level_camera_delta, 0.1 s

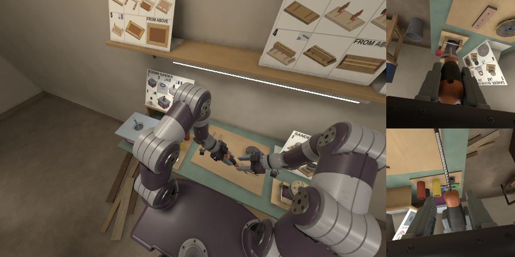R 252 667 268, -65 73 23, -34 -1 -94, 50. L 199 654 285, 72 64 -25, 33 -1 94, 33. Base. Camera 968, 0 80 61, 100 0 0

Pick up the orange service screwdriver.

R518482493494508502500 L501499499499501501467
